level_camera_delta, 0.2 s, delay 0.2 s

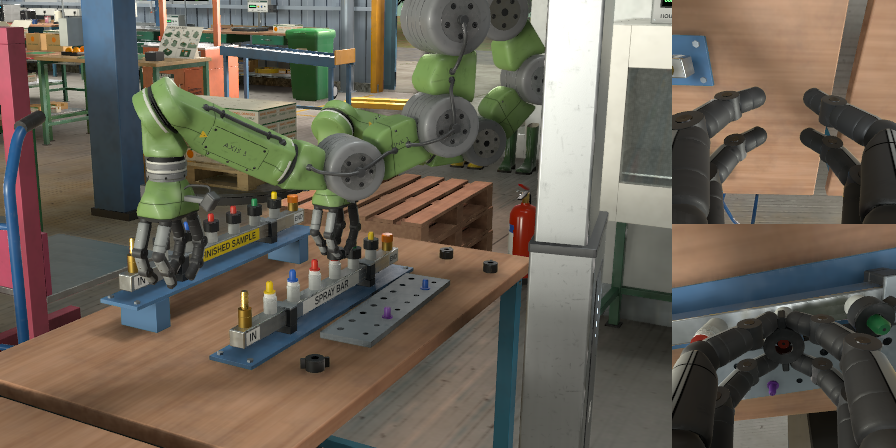R -1 516 1761, 0 100 0, 62 0 79, 4, tips 19 -10 146, 18 10 147, -18 12 146, -18 -12 147. L -251 430 1331, 0 100 0, -50 0 -87, 28, tips 18 22 147, 18 -22 146, -18 -22 147, -18 22 147. Base. Camera 633, 0 26 97, 100 0 0

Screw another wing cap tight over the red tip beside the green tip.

R500515500500517500496t500507497i500487494m500492497r500512495 L500500500500500500501t500501500i500501500m500500499r500500499
